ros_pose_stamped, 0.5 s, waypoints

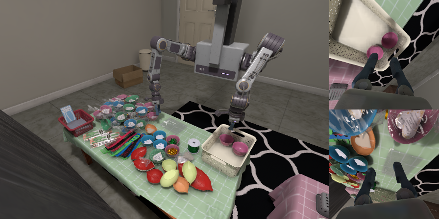R 359 -260 111, 18 26 -95, -90 -34 -26, 40. L 355 222 207, -25 -7 -97, -93 -25 26, 27. Base. Camera 1141 328 770, -69 -47 -55, -56 83 -1
right_pose: {position: {x: 0.3591, y: -0.2605, z: 0.1111}, orientation: {x: -0.819, y: 0.551, z: -0.001, w: 0.158}}
right_gripper: {position: 0.0403}
left_pose: {position: {x: 0.3549, y: 0.2225, z: 0.2073}, orientation: {x: 0.787, y: -0.603, z: -0.079, w: 0.103}}
left_gripper: {position: 0.0273}
base: {forward: 0.0000, left: 0.0000, turn_left: 0.000}

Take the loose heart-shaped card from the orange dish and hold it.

right_pose: {position: {x: 0.3876, y: -0.2634, z: 0.1051}, orientation: {x: -0.695, y: 0.712, z: -0.002, w: 0.097}}
right_gripper: {position: 0.0443}
left_pose: {position: {x: 0.3531, y: 0.2226, z: 0.1978}, orientation: {x: 0.787, y: -0.603, z: -0.079, w: 0.103}}
base: {forward: 0.0000, left: -0.0001, turn_left: 0.000}
